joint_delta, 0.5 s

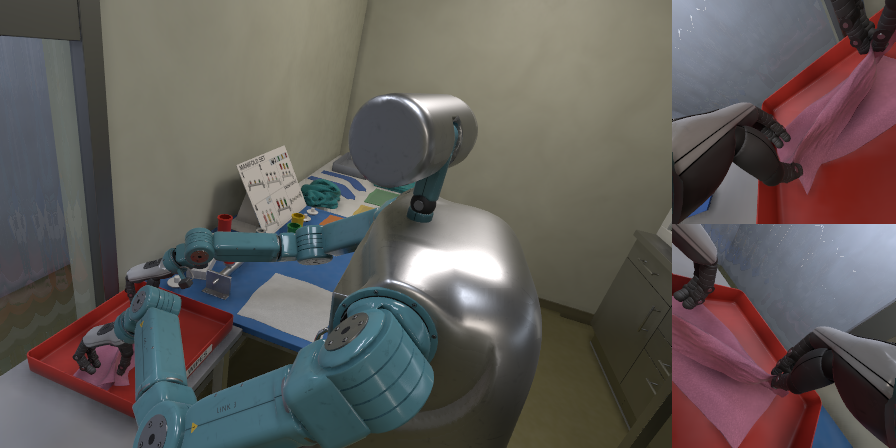R joints 53 16 -52 68 29 -47 22, 638 -90 65, 17 6 -98, 92 35 18, 0, tips 14 39 125, 22 50 125, 4 49 127. L joints 46 8 -53 76 3 -79 63, 571 77 37, 3 1 -100, -97 -24 -3, 38, tips 15 -20 124, 21 -73 125, 4 -73 125. Torso joints 382. Base. Camera 47 558 724, 19 -89 -41, -94 -28 17

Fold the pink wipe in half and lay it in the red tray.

Rt506536482i497479489m500487492 L501507505523505482494499t500500500i500500501m500500500 B500500500
